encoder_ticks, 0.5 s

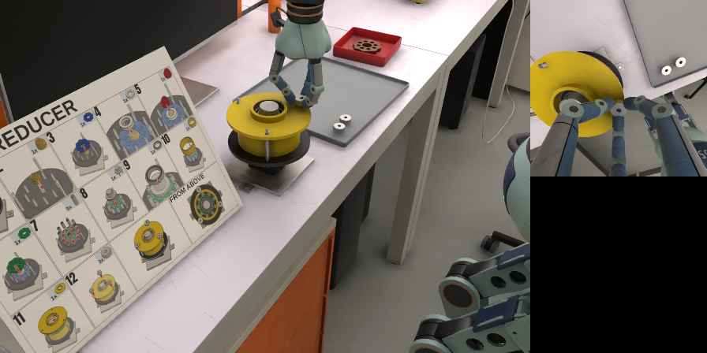R joints -15 24 111 -4 37 166, 424 120 139, 0 0 -100, -84 -54 0, 18, tips 0 -16 146, 14 8 146, -16 9 146. Torso joints 253. Base. Camera -4 918 657, 42 -67 -61, -85 -53 0
1875,2316,3310,2005,2467,3933,18,0,-16,146,14,8,146,-16,9,146,253,0,0,2048

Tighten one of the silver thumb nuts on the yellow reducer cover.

1875,2314,3312,2004,2468,3931,28,0,-22,146,18,10,146,-20,11,147,253,0,0,2048
